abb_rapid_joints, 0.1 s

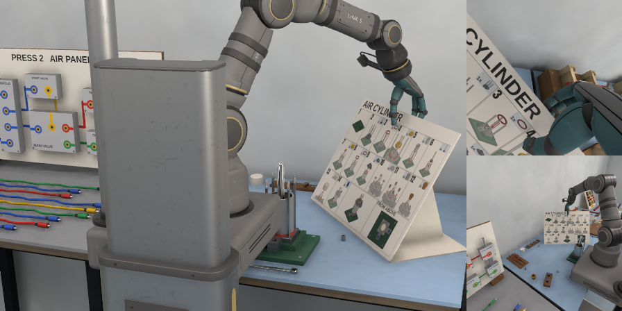R joints 37 23 -1 89 -6 42 14, 460 -309 1047, -12 13 -98, 66 -73 -18, 36, tips 13 15 104, 18 63 105, 3 64 105. Torso joints 583. Base. Camera -1120 -491 1414, 90 34 -27, 35 -94 -2
MoveAbsJ [37.0,22.6,-0.9,88.8,-6.1,42.3,13.6], vmax, fine, tool0;
g_MoveTo 35.9;
Set_thumb [12.5,14.9,104.3];
Set_index [17.7,63.0,105.5];
Set_middle [3.0,63.8,105.3];
Set_torso [582.7];
Set_base [0.0,0.0,0.0];

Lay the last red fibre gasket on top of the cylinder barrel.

MoveAbsJ [37.4,24.0,-0.7,83.2,-5.6,46.4,12.7], vmax, fine, tool0;
g_MoveTo 52.8;
Set_thumb [12.5,3.9,104.3];
Set_index [17.7,74.0,105.5];
Set_middle [3.0,74.8,105.3];
Set_base [0.3,0.1,0.0];
